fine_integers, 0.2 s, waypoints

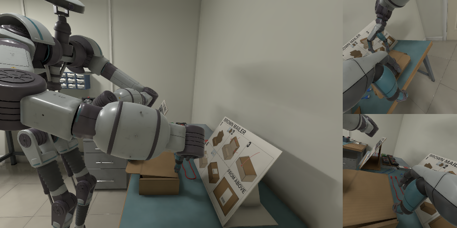R 731 -182 112, -21 32 -92, 25 93 27, 60, tips 21 18 153, 30 98 154, 6 98 154. L 467 -178 108, 0 0 -100, -96 27 0, 67, tips 21 -14 153, 30 -101 155, 6 -102 155. Base. Camera 785 -828 468, -16 96 -23, 98 18 5
73097,-18248,11201,-3130,-28397,-4389,6017,2135,1771,15326,3001,9807,15434,575,9849,15423,46704,-17813,10795,-19008,24986,38,6740,2143,-1370,15319,2958,-10121,15471,591,-10178,15457,0,0,0

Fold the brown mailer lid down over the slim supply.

73693,-16484,10001,-687,-28726,-5044,6017,2151,1799,15298,2995,9754,15437,578,9832,15417,46194,-17951,9012,-18973,24945,32,6718,2118,-1408,15316,3053,-10040,15375,591,-10197,15461,-2,-4,-1
